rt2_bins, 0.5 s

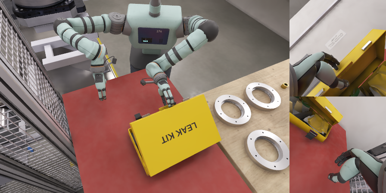R 549 -234 126, 1 0 -100, 99 14 1, 34, tips 13 16 104, 18 62 105, 4 63 105. L 626 67 177, 76 29 -58, -54 -21 -81, 44, tips 12 -8 105, 17 -70 105, 4 -59 104. Base. Camera 1039 -32 792, -59 0 -81, -5 100 3

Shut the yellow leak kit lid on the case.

0 131 129 127 128 128 128 147 128 128 128 128 128 128 128 128 128 124 125 113 127 128 130 86 128 128 128 128 128 128 128 119 128 128 128 128
